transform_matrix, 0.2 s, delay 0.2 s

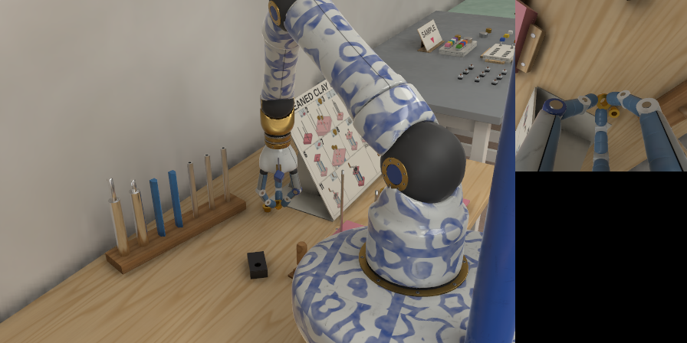R 428 -335 68, 1 0 -100, 100 -10 1, 15, tips 0 -14 145, 15 8 146, -13 7 145. Base. Camera -45 716 785, 39 -78 -48, -90 -42 -5
matrix: 0.097 0.995 0.015 0.428 0.995 -0.097 0.003 -0.335 0.004 0.014 -1.000 0.068; gripper: 0.015; thumb: 0.000 -0.014 0.145; index: 0.015 0.008 0.146; middle: -0.013 0.007 0.145
base: 0.000 0.000 0.000

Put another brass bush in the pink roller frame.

matrix: 0.073 0.997 0.018 0.382 0.997 -0.073 0.005 -0.305 0.006 0.017 -1.000 0.151; gripper: 0.000; thumb: 0.000 -0.010 0.144; index: 0.007 0.004 0.141; middle: -0.005 0.004 0.142
